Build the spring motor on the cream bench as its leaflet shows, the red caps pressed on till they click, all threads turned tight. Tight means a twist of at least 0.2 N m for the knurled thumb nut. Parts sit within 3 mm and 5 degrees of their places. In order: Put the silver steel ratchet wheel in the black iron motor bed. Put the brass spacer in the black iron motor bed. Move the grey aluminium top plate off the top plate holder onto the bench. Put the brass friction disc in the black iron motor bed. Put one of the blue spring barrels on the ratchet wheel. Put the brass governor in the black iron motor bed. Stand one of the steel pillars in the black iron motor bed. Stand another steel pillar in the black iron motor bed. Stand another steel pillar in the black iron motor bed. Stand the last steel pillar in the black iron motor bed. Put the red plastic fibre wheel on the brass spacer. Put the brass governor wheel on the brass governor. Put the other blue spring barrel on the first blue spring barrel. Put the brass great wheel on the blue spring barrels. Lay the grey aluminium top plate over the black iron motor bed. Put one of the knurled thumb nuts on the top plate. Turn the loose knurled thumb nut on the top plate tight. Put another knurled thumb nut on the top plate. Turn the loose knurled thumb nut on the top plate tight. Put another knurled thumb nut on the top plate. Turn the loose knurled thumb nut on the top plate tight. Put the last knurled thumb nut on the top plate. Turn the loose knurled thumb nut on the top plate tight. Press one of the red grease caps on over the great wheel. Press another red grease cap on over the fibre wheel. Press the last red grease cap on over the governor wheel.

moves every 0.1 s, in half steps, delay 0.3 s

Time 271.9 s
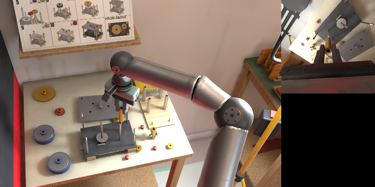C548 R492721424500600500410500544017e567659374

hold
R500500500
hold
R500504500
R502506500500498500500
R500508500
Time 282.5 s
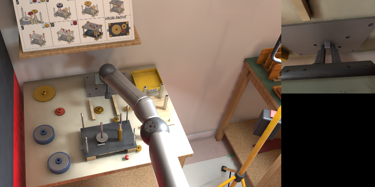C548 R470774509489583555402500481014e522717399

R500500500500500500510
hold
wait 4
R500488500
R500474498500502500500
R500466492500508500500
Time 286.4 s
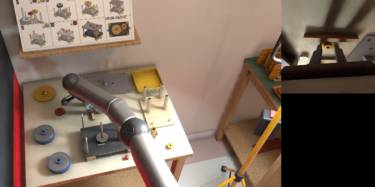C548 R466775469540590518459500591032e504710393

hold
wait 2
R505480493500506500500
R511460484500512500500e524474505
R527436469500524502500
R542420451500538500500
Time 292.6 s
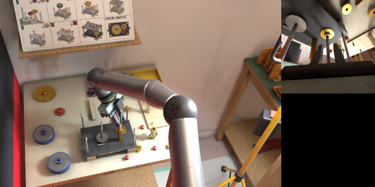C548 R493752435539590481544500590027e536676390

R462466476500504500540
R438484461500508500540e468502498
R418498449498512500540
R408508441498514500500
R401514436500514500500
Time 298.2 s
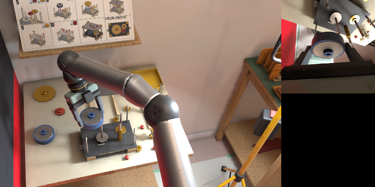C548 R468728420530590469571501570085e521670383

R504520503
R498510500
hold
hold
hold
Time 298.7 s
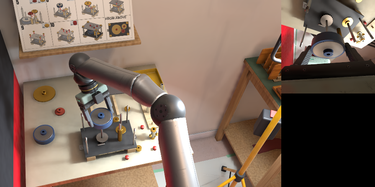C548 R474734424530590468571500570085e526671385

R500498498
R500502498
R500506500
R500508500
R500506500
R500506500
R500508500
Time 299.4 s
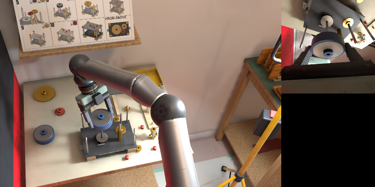C548 R474736423530590469571500570085e526672386

R500508500
R500504500
hold
hold
hold
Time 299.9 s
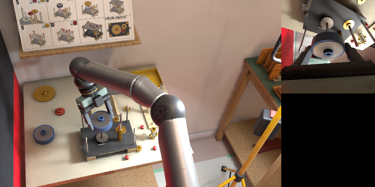C548 R474739423530590468572500570085e526672386

R500510500
R500526500
R500542500e504520513
R500550500
R500552500
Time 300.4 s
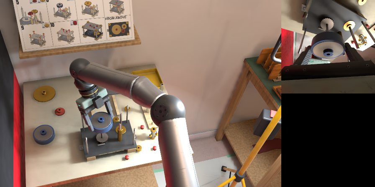C548 R474741423530590468571500570085e526673386

R500552500
R500548500
R500542500
R500530500
R500518500
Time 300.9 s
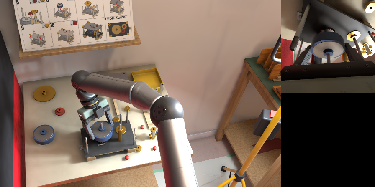C548 R474756423530590468572500570085e526679390

R500506500
R500500500
hold
hold
R500500500500500498510
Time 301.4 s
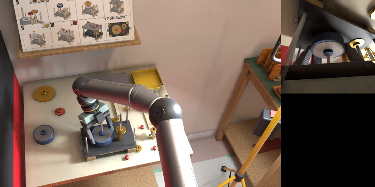C548 R474763423530590469571500570085e526682391

R500500500500500498507
hold
hold
hold
hold
R500480500
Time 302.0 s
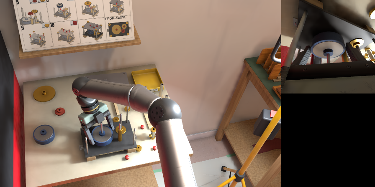C548 R474763423531590469572500570092e525682391

R500458500e507484493
R500430500e508474489
R500412500e505466483
R500412500
R502426500
R516444503502500502500
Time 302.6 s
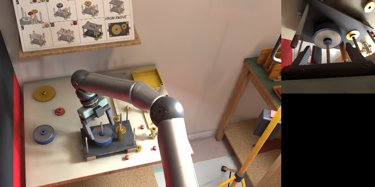C548 R474751423531590469571500570092e526678390

R536462505505500505460
R567478511508502510460
R595490517512500513460e597452472
R612498520517500516475e611452463
R616504521519500518500
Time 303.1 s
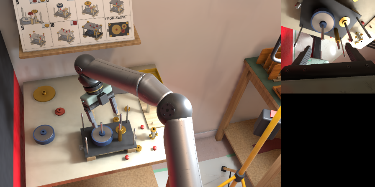C548 R480735424528592471571500570074e530669385

R616514521520500520500
R614526522520500520500
R598542519519500518500e587490460
R577558515515500515500
R549564512512500511500
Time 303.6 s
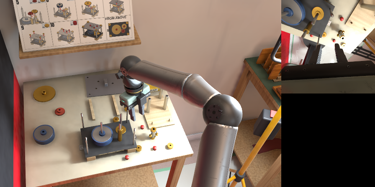C548 R511737430512599488572500570034e559656373

R525560507509500508500
R508544502
R502530500
hold
R500504500
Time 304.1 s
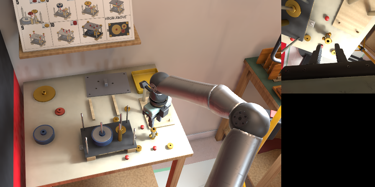C548 R526752434500600500572500570034e576656368

hold
hold
R498510500
R498522502
R498530502
R498532500e506516513
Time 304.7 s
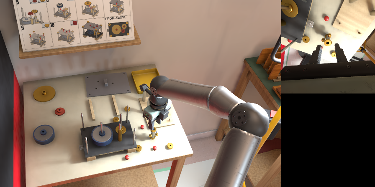C548 R526755434500600500572500570034e576658369

R498526500
R500518500
R500510500
hold
hold
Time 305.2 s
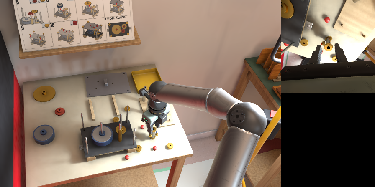C548 R526762434500600500572500570034e576661372

R500500500502500500466
hold
hold
hold
hold
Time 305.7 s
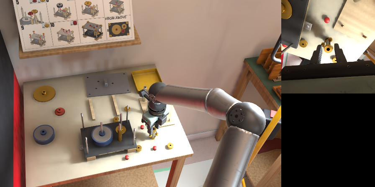C548 R526763434500600500572500570021e576661372

hold
R496482499
R490460500
R473436501
R455418503e476478489
R438408504
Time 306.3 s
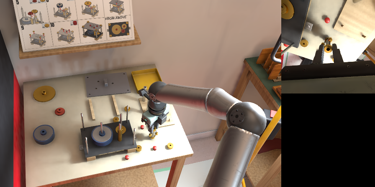C548 R525761434500600500572500570021e576661372

R430406505
R426408504
R425414506
R432426505e459496510
R440442503
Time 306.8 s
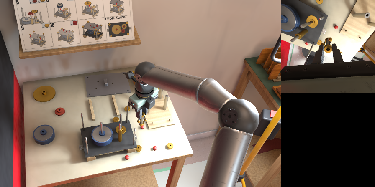C548 R510737434500600501572499570021e568654368

R453464503
R463482503
R479504502
R494516501
R500512500
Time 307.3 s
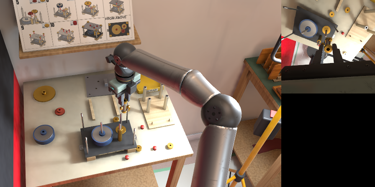C548 R493721435500600501572499570021e557652370

R500504500
hold
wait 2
R500502500
R500506498
R500510498
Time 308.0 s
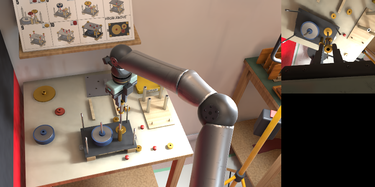C548 R492723435500600501572499570021e555653372

R500510500
R500510500498500502500
R500510500
R500510500500500500500
R498510500
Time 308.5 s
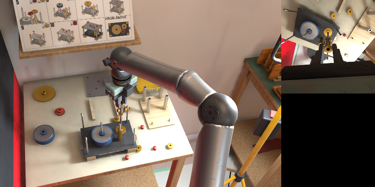C548 R492725435500600501572499570021e555653372

hold
hold
hold
R500514500
R500530500
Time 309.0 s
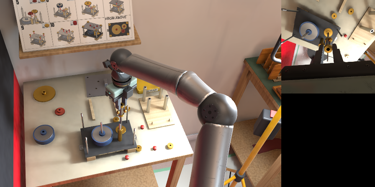C548 R491728435500600500572500570021e555654373

R500542500e507516514
R500550498
R500554500
R500554500
R500550500
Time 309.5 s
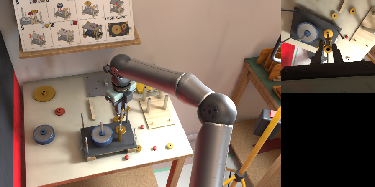C548 R491735435500600500572500570021e556656374

R500544500
R500532500
R500520500
R500510498
hold
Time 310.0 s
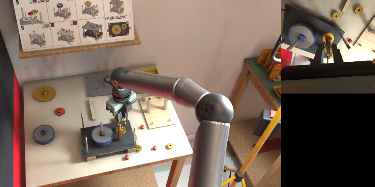C548 R491749435500600500572500570021e556660378

R500500500
hold
R500500500500500500510
R500500500500500500508
hold
hold
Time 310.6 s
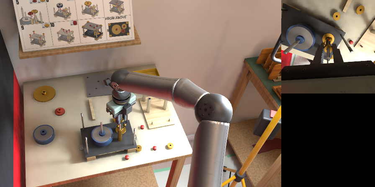C548 R492751435500600500572500570021e555661379

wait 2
R500486500
R500470500e505494493
R500454500
R500444500
R500444500
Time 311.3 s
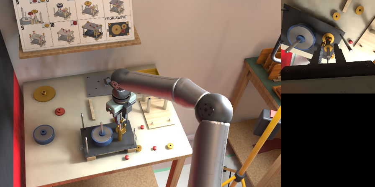C548 R492750435500600500572500570029e555661379

R500454500
R500466500
R500478500
hold
R500498500
